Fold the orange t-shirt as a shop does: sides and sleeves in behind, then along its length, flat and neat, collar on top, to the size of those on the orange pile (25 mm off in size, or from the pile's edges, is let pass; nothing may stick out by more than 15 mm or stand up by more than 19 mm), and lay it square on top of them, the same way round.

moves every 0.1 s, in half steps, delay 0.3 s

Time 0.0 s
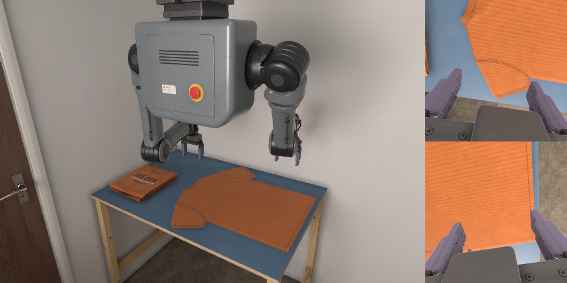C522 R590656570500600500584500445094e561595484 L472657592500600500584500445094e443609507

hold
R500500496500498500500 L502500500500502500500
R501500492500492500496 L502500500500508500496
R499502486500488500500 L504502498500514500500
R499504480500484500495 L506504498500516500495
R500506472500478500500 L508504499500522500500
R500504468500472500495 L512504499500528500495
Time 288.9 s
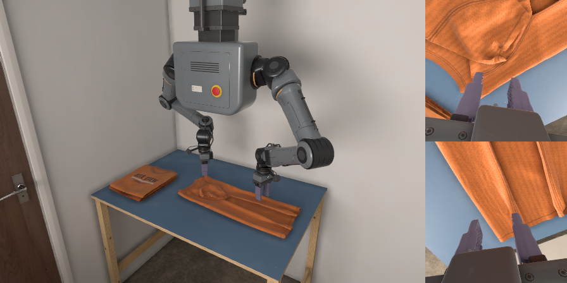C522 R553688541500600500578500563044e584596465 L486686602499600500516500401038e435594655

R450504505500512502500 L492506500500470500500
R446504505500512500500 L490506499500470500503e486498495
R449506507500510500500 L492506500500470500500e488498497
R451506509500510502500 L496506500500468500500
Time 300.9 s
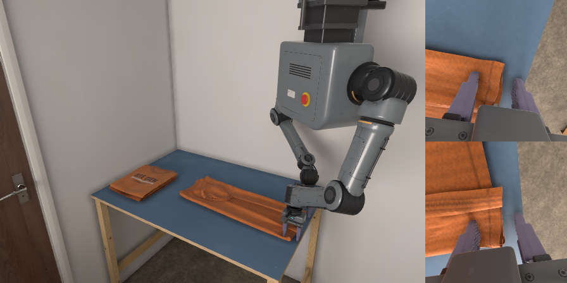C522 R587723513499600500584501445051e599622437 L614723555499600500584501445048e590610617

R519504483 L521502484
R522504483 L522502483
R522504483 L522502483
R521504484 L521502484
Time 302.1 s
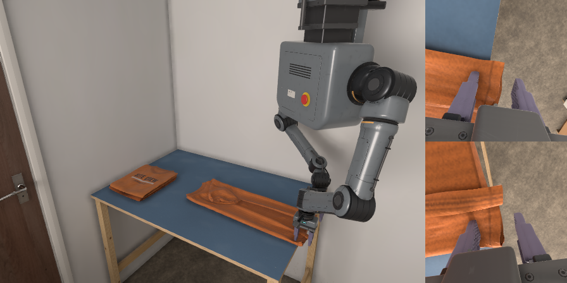C522 R597723505499600500584501446051e601622429 L624723546499600500584501445048e594614610

hold
hold
hold
hold
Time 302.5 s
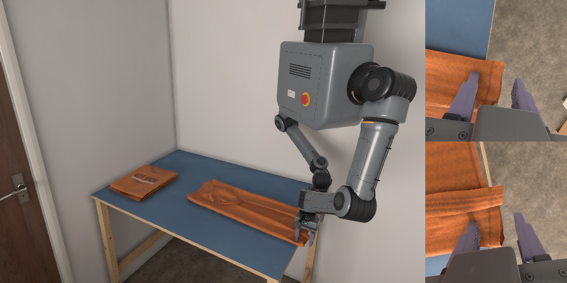C522 R598723505500600500584501446050e601622429 L625723546500600500584501445048e594614609

R505506496501500502500 L503502498501500502500
R505506496505500506500 L503504498505500506500e493512480
R506506495507502512500 L505506496507500512500e488520464
R506508495509502516500 L505506496509500516500e485524451
R506508495512500516500 L506506498513500517500e488528439
R506508495512500519500 L503506498515500519500e492528430
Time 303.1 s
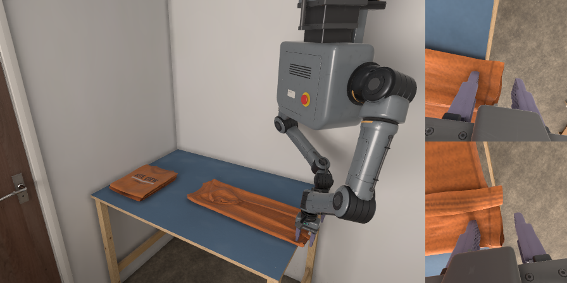C522 R598723504494600504583507445051e599620426 L625723546494600504583507445048e593617605

R505510496513500520500 L503506498513500520500
R503510498513500520500 L500506500514500522500e509520430
R500508497514500522500 L500506500514500522500
R500508497514500522500 L497506500514500522500
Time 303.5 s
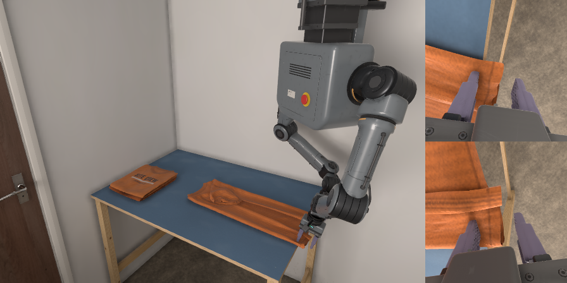C522 R599724504479597513581525447051e593618425 L626724546480597513581524447048e592623591

R500510500513502520500 L500506500514500522500
R498508501513502520500 L500506500513500520500
R500508500513500520500 L498506501515500519500
R497508500513500520500 L498504501515500519500
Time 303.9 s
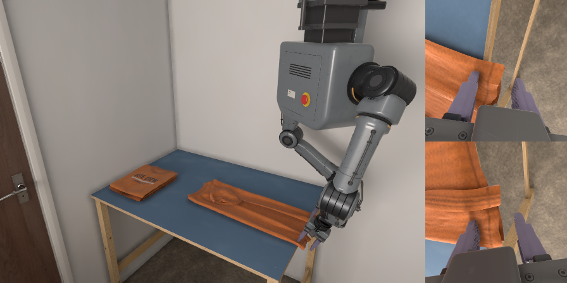C522 R599725504464590524575543450051e590618430 L626725546463590524575544451048e597625577

R498508501513500520500 L498504501513500520500
R498506501512500519500 L498504501511500517500
R500506500508500514500 L498504501509500511500
R498504501504500509500 L498502501506500508500
